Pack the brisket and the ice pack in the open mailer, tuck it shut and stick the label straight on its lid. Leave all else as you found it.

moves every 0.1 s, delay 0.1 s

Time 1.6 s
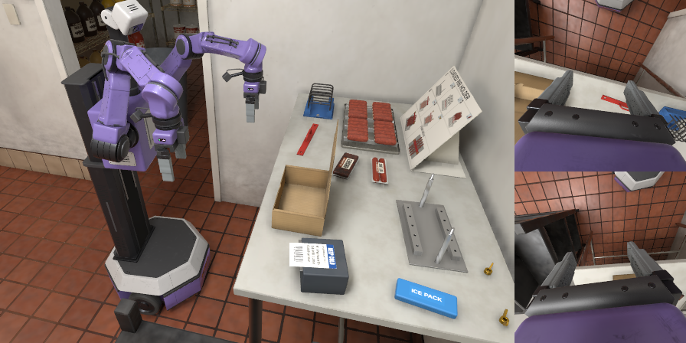C536 R449636444500600500514500599094e403584515 L501642535500600500514500599094e441600593

hold
R509488498499500494500 L502493512499501497500
R524470494498500486500e499499496 L505482531498503493500
R537453490497500478500e499498492 L507471548497505489500
R543445490496500474500e500498490 L507466557497505487500
R545443489496500473500e498497487 L507465558497506487500
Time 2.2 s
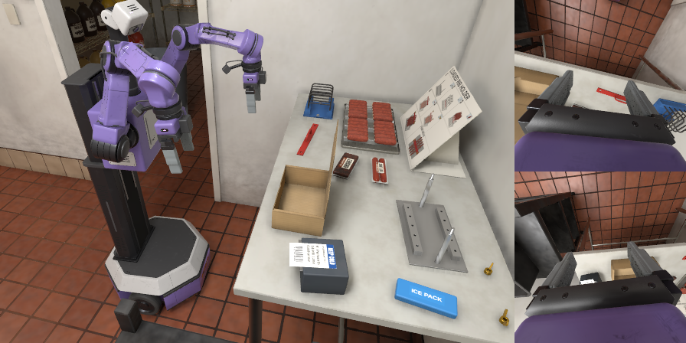C536 R457625442516599498514500599094e402584513 L503636545509600497518501598094e437593600

R545443488496500472500e498497486 L508465557497506487500
R536454489497500478500 L508465556497506487500
R521473494498500486500 L508465557497505487500e478490548
R508489498 L508465557498505487500e485497555
R502497500 L508465557498505488500e494505561
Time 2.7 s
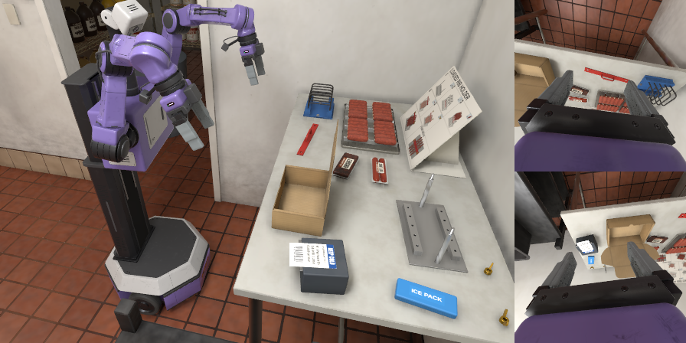C536 R472607438546589493514500599094e402583508 L507621570528596491527502596094e425584622

L508465557497506488500e500512565
L509465557497505487500e503519563
L507472545498504489500e503519549
L504484527
hold
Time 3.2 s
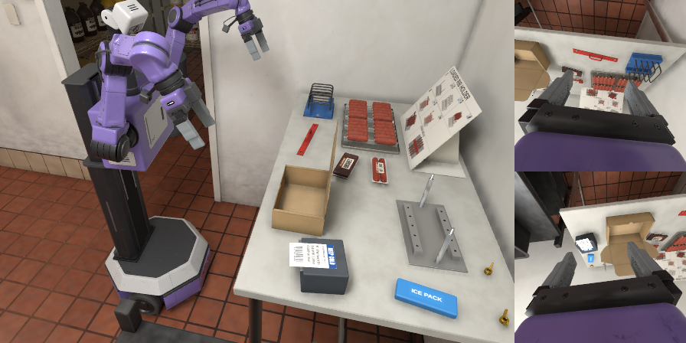C536 R472606438547588493514500599094e401583508 L510607593544589484535500594094e425589648

hold
hold
hold
R500497501 L500498501
R500492501e501492500 L500492500e500492500
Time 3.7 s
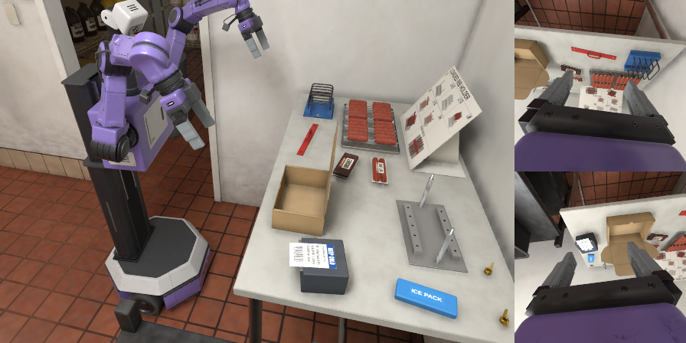C536 R472606438547588493514500599094e401583508 L510606594544588484535500594094e425590651

R500484500e501483500 L500484499e500484501
R500476499e500476499 L499476499e500476500
R499469500e500474497 L499469500e500473498
R499468501e499474497 L499468501e500473497
R500472500e500474499 L500472500e500474499
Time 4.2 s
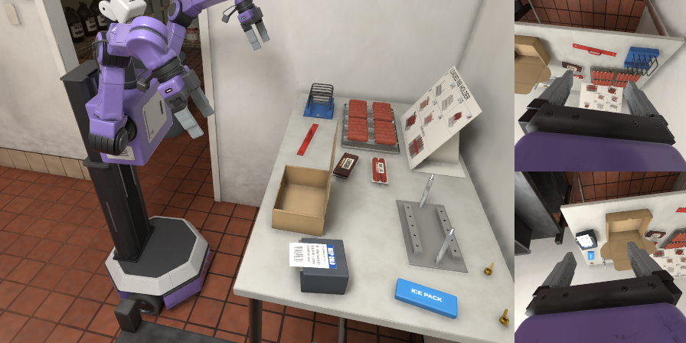C536 R472597438547588493514500599094e401576508 L510597594544588484535500594094e425584650

R500474500e500474499 L500474500e500474500
R500476500e501474500 L501476500e500474501
R500474500e500474500 L500475500e500474501
R500474500e500474500 L500474500e500474500
R500474500e500474499 L500474500e500474500
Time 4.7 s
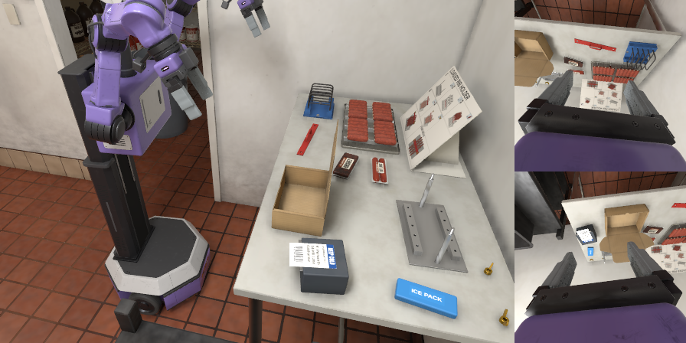C536 R472586438547588493514500599094e401565507 L510586594544588484535500594094e425572650

R500476500e501474500 L500476500e500475501
R500481500e501475503 L500481500e500476504
R500489500 Le500484504
hold
hold
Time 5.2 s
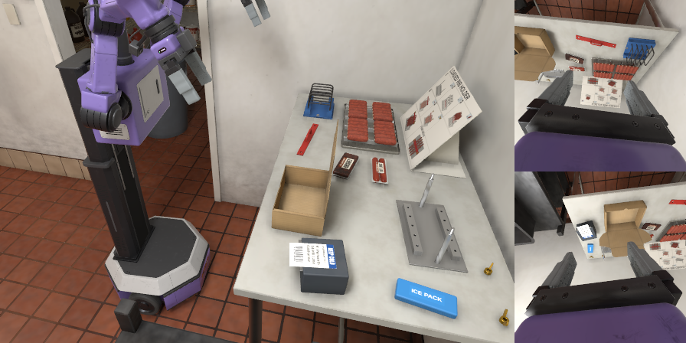C536 R472577438547588493514500599094e401554508 L510578594544588484535499594094e425562651

hold
hold
B500500498
B500500491
B500500479
R499500499 L500499499 B500500467
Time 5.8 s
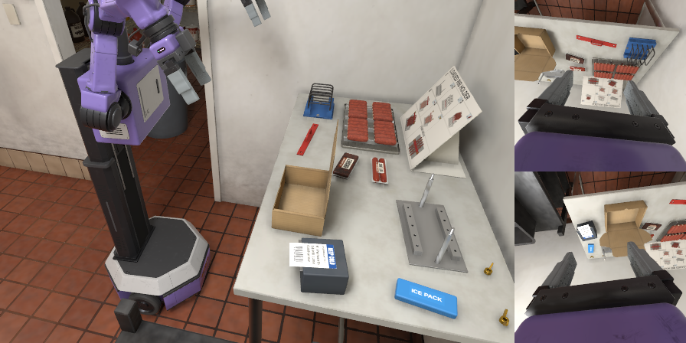C536 R471577437547588492515500599094e401554508 L511578593544588484535500593094e426561650

B500500456
L500499497 B500500447
B500500439
R499499499 B500500432
R498499500501501500500 L499500499 B500500426
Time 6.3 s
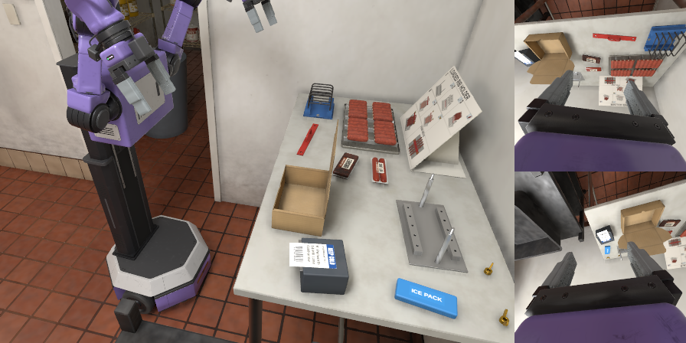C536 R448577422545588485532500595094e391554504 L514577569541588476551500586094e440561640

B500500422
B500500421
R499500499 B500500421
B500500422
B500500425
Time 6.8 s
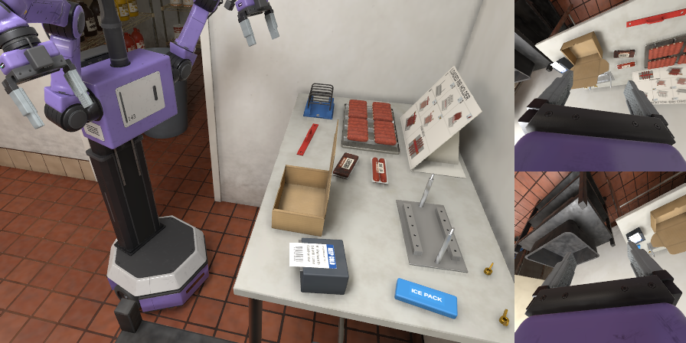C536 R404577407538588473558499581094e373554502 L509577529532588466573500568094e459561618

B500500431
B500500437
R501500501 B500500445
L501500501 B500500455
R502499501 B500500466
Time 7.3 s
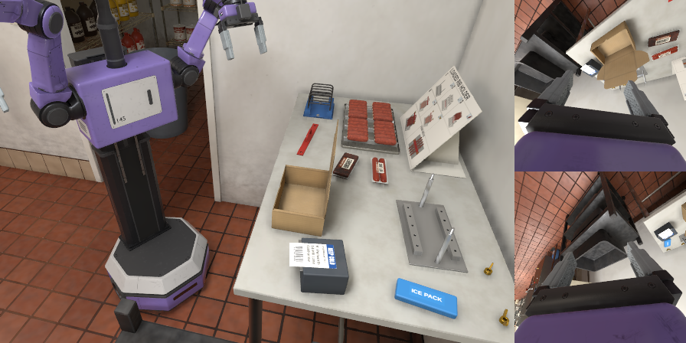C536 R365577404531588464577499564094e358554504 L496577496523588459588499548094e470561595

R502499501 L502500502 B500500476
B500500487
R502500500 L501500502 B502500499
B509500509
R502500500500499501500 B519500517
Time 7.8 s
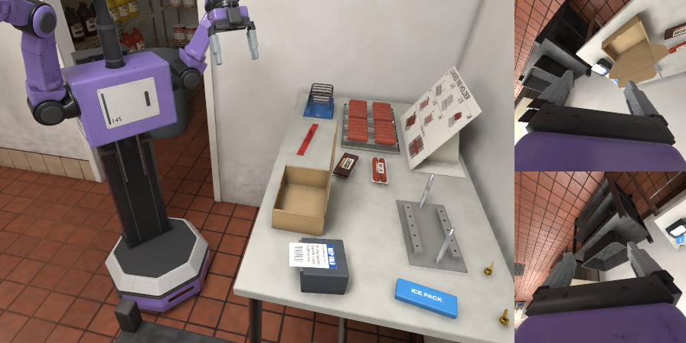C536 R353577406528588462581499558094e354554505 L491577488520588457591499541094e472561588

B528501524
R505502496 L505502496 B536501532
R505501497500500500500 B544502538
R503500499 B551502544
L502500501 B557502549
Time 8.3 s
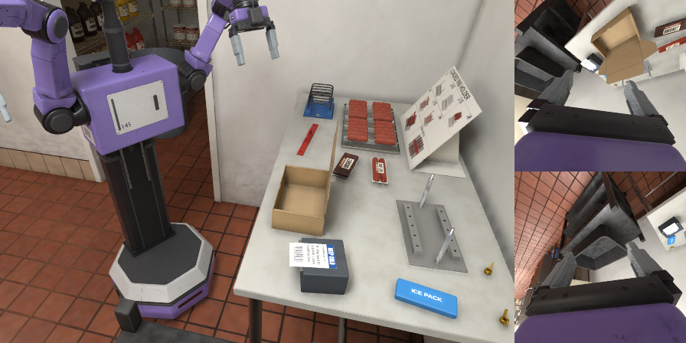C536 R379577392531588465574500567094e370554491 L508577487524588459587499550094e480561585

B562503552
L502501500 B566503557
B569504559
B571504560
R502499501 B570504560
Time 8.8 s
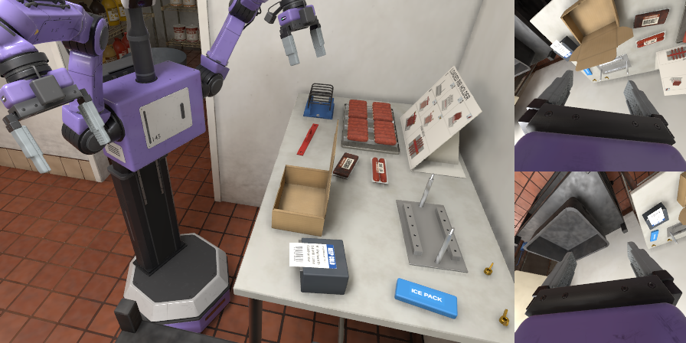C536 R436577371538588472560500580094e407554466 L543577490531588465575499566094e496561581

B569504558
B566504556
B563503552
B558503548
R498499501 B552503544
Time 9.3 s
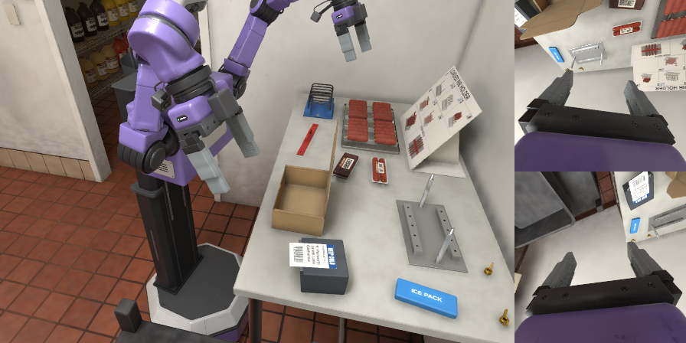C536 R501577362543588481541500591094e451554448 L580577502538588473559500581094e513561580

B545502539
B537502530
R496499501 B529501524
B520501516
R495499499 L497499499 B511501508
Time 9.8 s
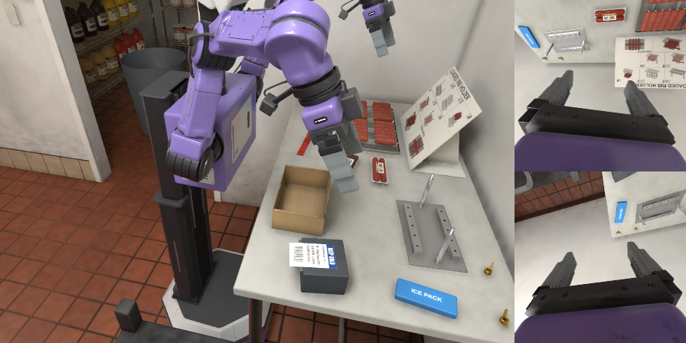C536 R543577364545588487528500596094e481554443 L602578513541588478547500588094e524561581

hold
L496498499
hold
hold
L502501500
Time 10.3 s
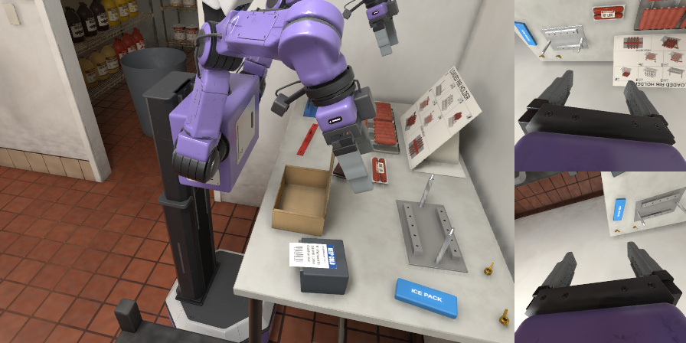C536 R545577364546588487527500596094e484554442 L603577514542588479546499589094e526561581

hold
hold
hold
hold
hold
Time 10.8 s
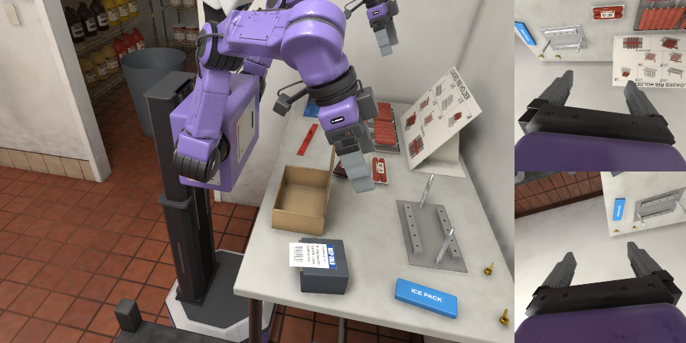C536 R546577364545588488527500596094e484554442 L603577514542588479546500589094e526561581

hold
B500500500
R502503500500500501500
R509510502501499504500
R519522504502499509500e511503489
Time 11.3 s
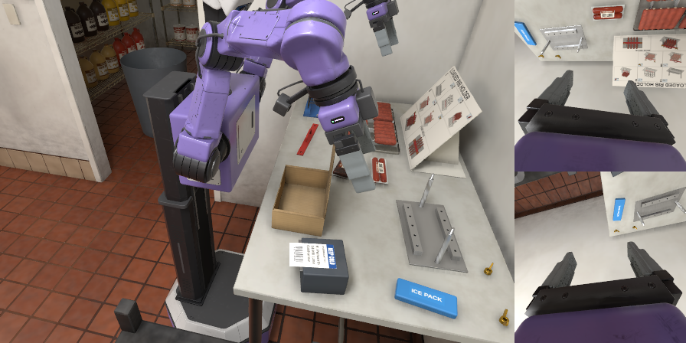C536 R547577364545588488527500596094e485554442 L603577514542588479546500589094e526561581

R530535506503498514500e516504482
R539547509504497518500e522507477
R546557512504497520500e528511472
R549564516503496521500e532515469
R552567520502496520500e534520466
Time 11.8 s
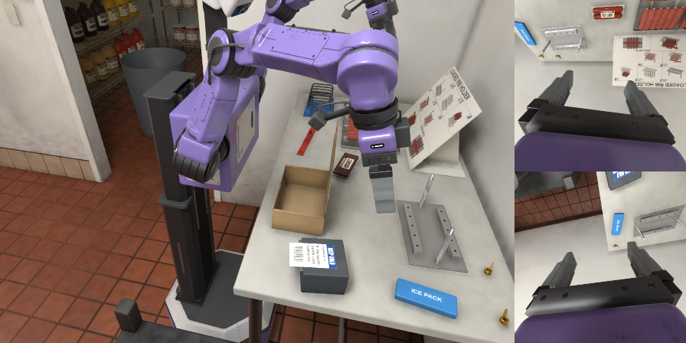C536 R559593367526596493523501597094e492556434 L603577514542588479546500589094e526561581

R552568522501497518500e535525464
R551565523500498514500e534529463
R549561522500500510500e531532464
R546554519500502505500e528534465
R542547515500505501500e524535466
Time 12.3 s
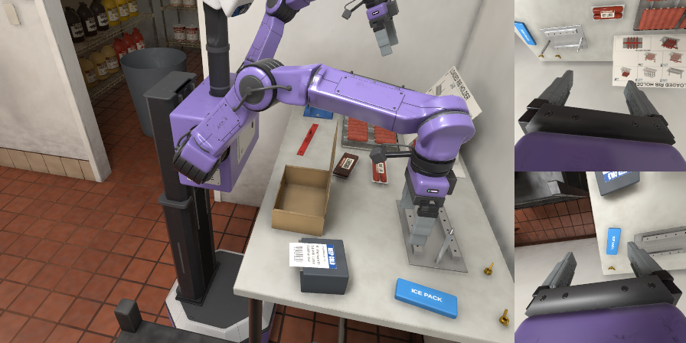C536 R581622376500600496519504598094e507567419 L604577514542588479546500589094e526561581

R537539509501507498500e519535469
R532531503501509496500e515533472
R526524497502511495500e511530475
R520519493502511495500e508526479
R515514492502510495500e505520484
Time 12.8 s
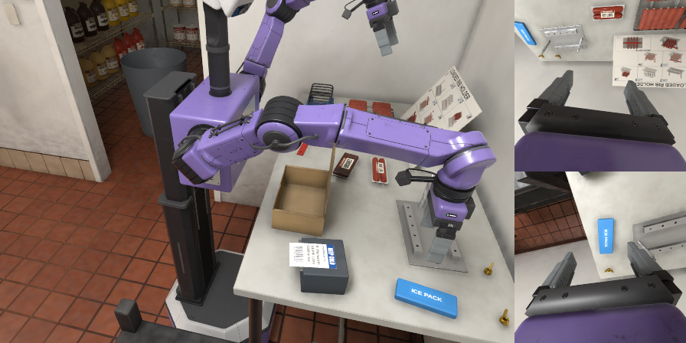C536 R597639379500600497529503596094e516582406 L603577514542588479546500589094e526561581

R510510493501508496500e502514489
R505505495
R502502498
hold
hold
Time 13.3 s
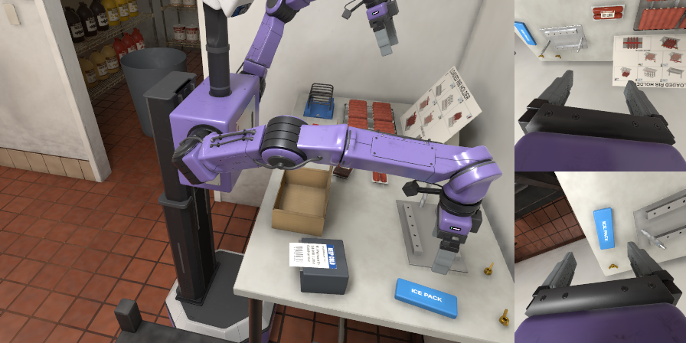C536 R601643377505600498539500592094e518588401 L603577514542588479546500589094e526561581

R509513502501501502486 L497517500503509501500e510510512
R518526504501501504500 L494535500506518502500e520521523
R523540506502501505500 L493551501508526503496e529532530
R519552506501501503500 L494560502510531504500e532538530
R510560503 L491566503511534504494e529538526
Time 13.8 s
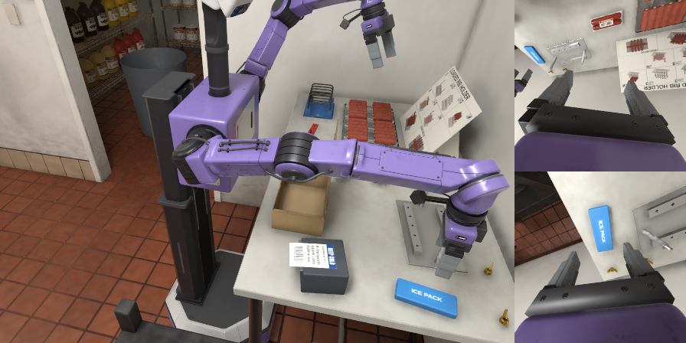C536 R607652378501600500540500591080e526599405 L601589514535591477564495577090e531567587

R502564500 L487568502512536504500e524535521
R498558499 L485569502512537504500e520531516
R499539499 L486570502513538504500e519528511
L488572503512538504496e518527507
R501505500 L489572504512537504500e518526504
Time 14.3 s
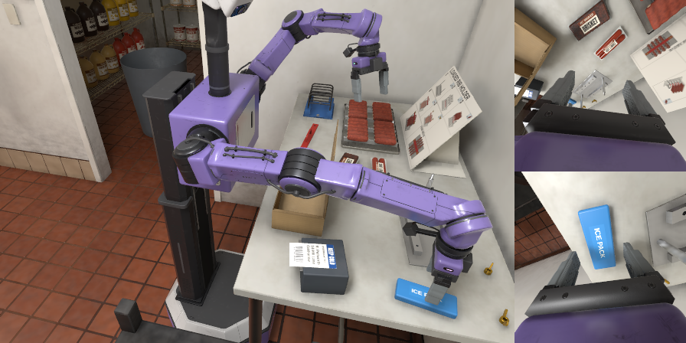C536 R608675378500600500541500591080e529609404 L596619515518596480595489530084e542582596

R500501500500500500500 L488571505512537504500e518525500
L488570505513537504500e519524497
L488570504512537504496e519523494
R500500500 L490570504512535504500e519523492
L492569504510530503500e518523492
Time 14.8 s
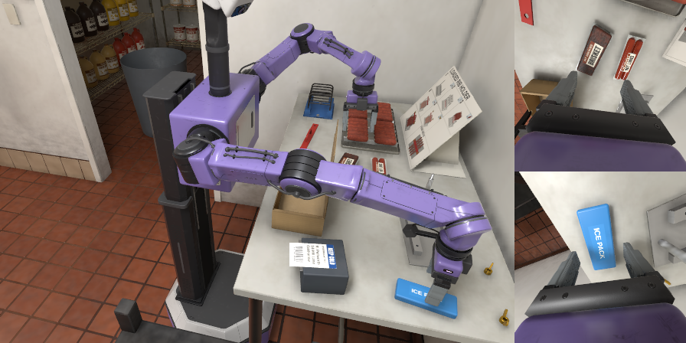C536 R608675378500600500541500591080e529610404 L592650517503600492596495473080e550593596

L494568503507520502500e516524493
L496559502503510501500e512522496
L498539501
L499518500500501500500
hold
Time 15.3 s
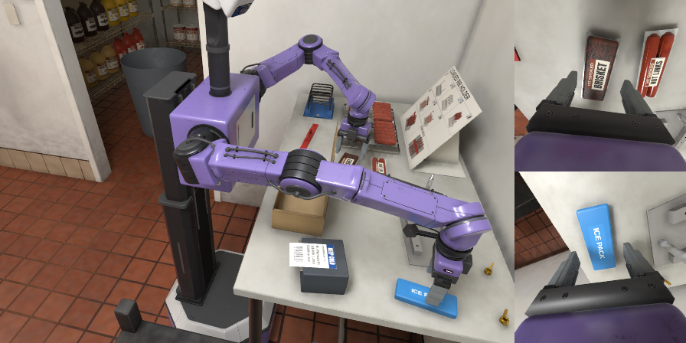C536 R608676378500600500541500591080e529610404 L590675518500600500587500451080e557602593

L500500500
hold
R500505500 L499504499
R502519499 L495519497500498500500
R503532498 L492532495500497500500
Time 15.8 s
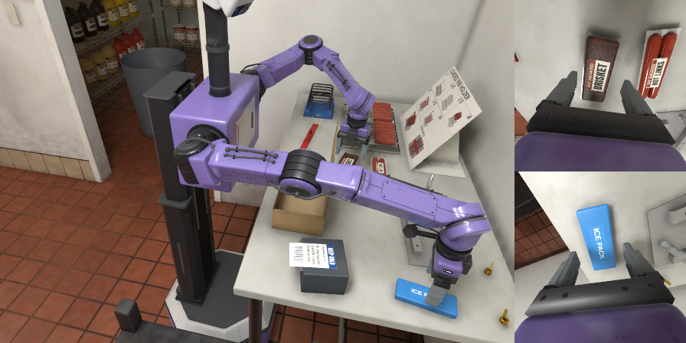C536 R608676378500600500541500591080e529610404 L590676518500600500587500451080e557603593

R503533498 L494533495500497500500
R502526498 L497525497
R501515500 L499515499
R500507500500500500460 L499508501500500500460
R500502501500500500460 L499503501500500500460
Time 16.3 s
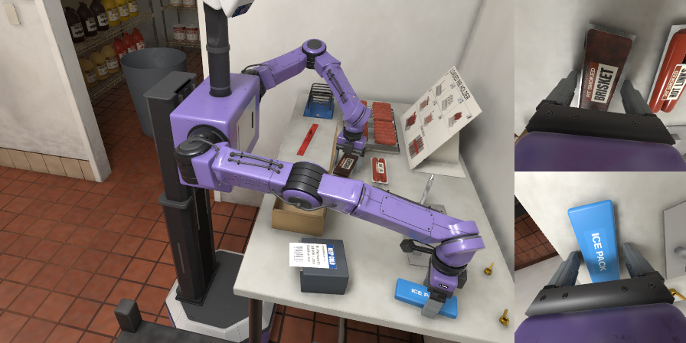C536 R609687378500600500541500591080e531619405 L588688516500600500589500454080e559606591

R500501500500500500460 L500501500500500500460
R500501500500500500490 L500501500500500500490
R500498500500500500490 L500497500500500500490e499503504
R500488500500500500490 L500486500500500500490
R500473500 L500471500
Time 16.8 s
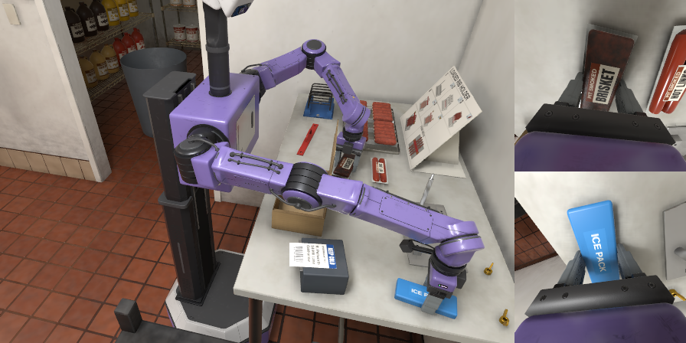C536 R609688378500600500541500591057e531620406 L588688517500600500589501454058e559606591

R499453500 L500451500
R498439500 L500437501
R496431501 L502428504e486475506
R493430504 L504426508500500500500
R487433508 L508426512
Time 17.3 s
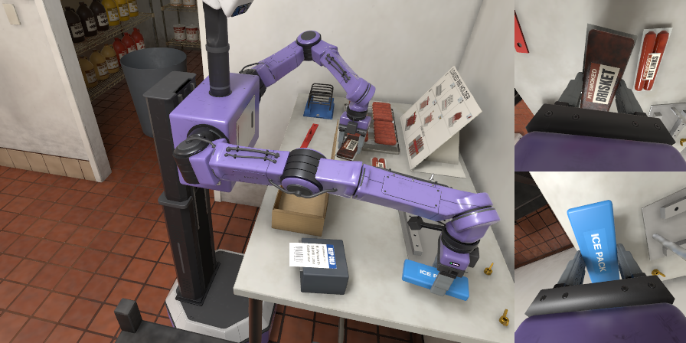C536 R609666378500600500541500591057e530610405 L588665517500600500589500454058e555599593

R479437513 L511426516
R468442519 L512426518e486477501
R459446524 L511425519e487478498
R454449528e448441492 L512425519e488477495
R451451529 L512426519
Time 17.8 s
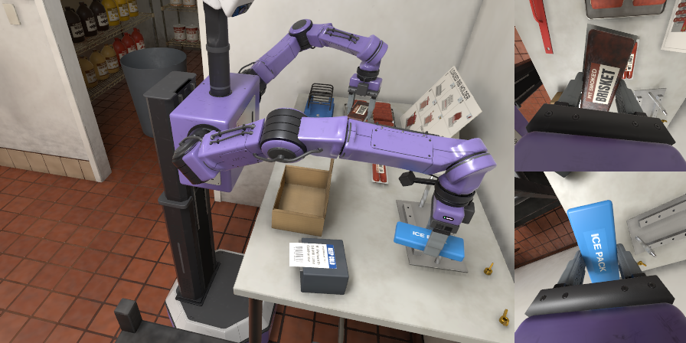C536 R598640385501600500541500591057e517585403 L593633524500600500589500454058e549589595

R451451530 L513426519
R450452530 L511433517
R450452530 L507455512
R450452530 L503478506
R451452530e453477508
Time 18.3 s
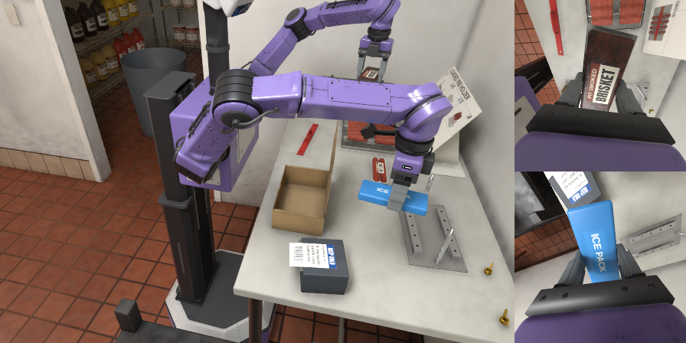C536 R577619397501600500541500591057e495566403 L598607531500600500589500454058e544578590

R456457527e459483508
R470472518
R485487509
hold
hold
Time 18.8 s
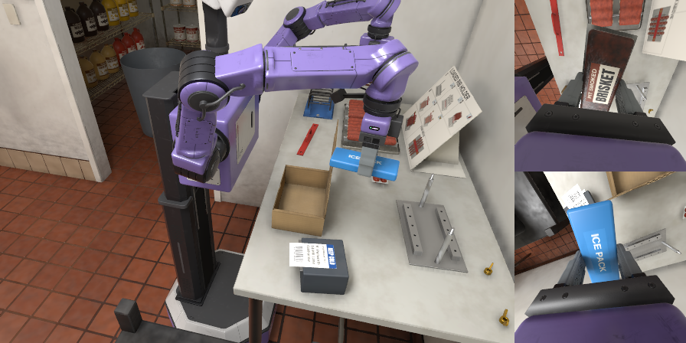C536 R563606406500600500541500591057e479559406 L598606532500600500589500454058e543578589

hold
B498500500
B490500499
B478500499
B464500498
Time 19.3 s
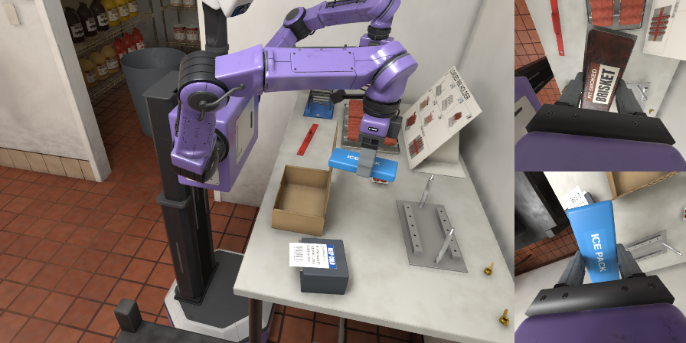C536 R561607406499600500541500591057e478559407 L597607531499600500589501454058e542578590

B452500498
B443500497
B439500497
B439500496
B442500496
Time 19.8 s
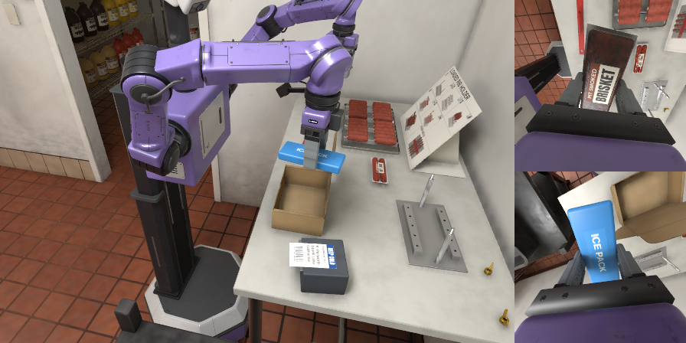C536 R532606413500600500542500591057e452559414 L568606538500600500588500453058e518578596

B449500496
B459500496
B471500497
B485500499
hold
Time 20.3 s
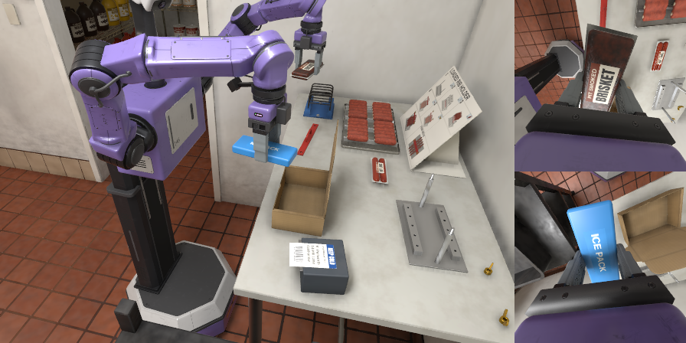C536 R509606419501600500543500590057e427559421 L547606543500600500588500452058e495578602

hold
hold
hold
hold
R497499501 L497499501
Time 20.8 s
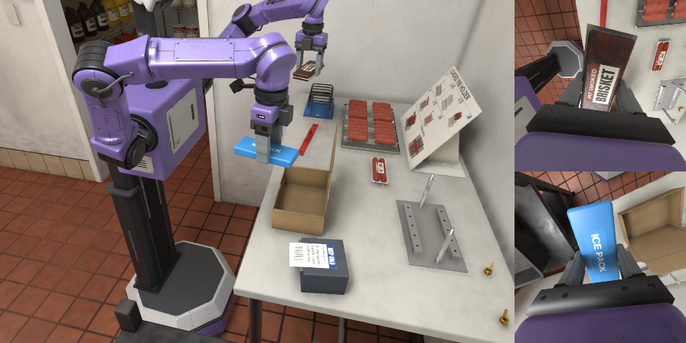C536 R510606418500600500543500590057e426559421 L548606543500600500588500452058e494578602

R500506500e500506500 L500506500e500506500
R501515500e501515500 L501515500e500515499
R501524500e501523500 L501524500e500523500
R500530500e500526499 L500529500e501527501
R499530500e500526499 L499530500e501527501
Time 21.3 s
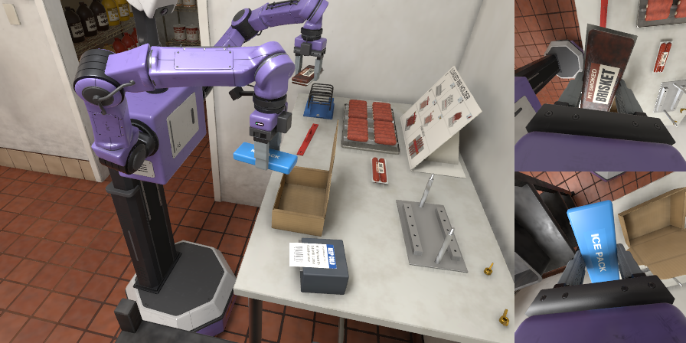C536 R510612419500600500543500590057e426563421 L548612543500600500588500452058e494582602

R499528500e500526499 L499528500e501527501
R499525500e500526500 L499525500e500526500
R500520500e500526502 L500520500e499523498
Re501519502 Le499516497
hold
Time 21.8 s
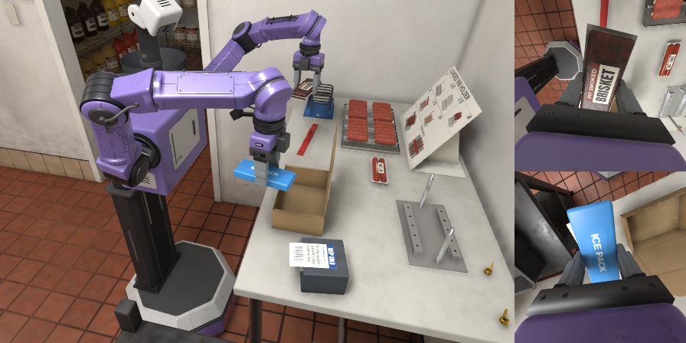C536 R510624418500600500543500590057e426574421 L548624543500600500588500452058e495594603

R499500500
hold
hold
hold
R503506497500484500500 L498511478500498500500
R506511494500467500500 L496522455500496500500
